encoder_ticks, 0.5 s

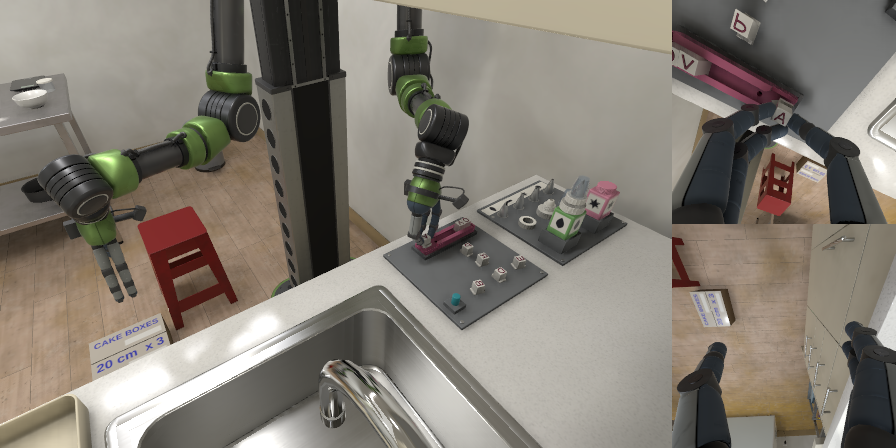R joints 61 8 91 -38 -111 -73, 230 -618 67, 3 -6 -100, 100 6 2, 126, tips 0 -75 146, 12 74 147, -12 74 147. L joints -29 5 92 22 -67 138, 475 -34 47, 1 7 -100, 39 -92 -6, 4, tips 0 12 145, 12 -17 147, -12 -2 144. Torso joints 816. Base. Camera 927 -511 589, -68 39 -62, 53 85 -4
2738,2138,3088,1611,790,1218,126,0,-75,146,12,74,147,-12,74,147,1713,2110,3091,2293,1283,3622,4,0,12,145,12,-17,147,-12,-2,144,816,0,0,2048

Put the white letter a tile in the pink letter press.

2738,2138,3089,1611,790,1218,126,0,-75,146,12,74,147,-12,74,147,1714,2112,3072,2302,1293,3604,0,0,5,143,12,-6,144,-12,-1,144,816,0,0,2048
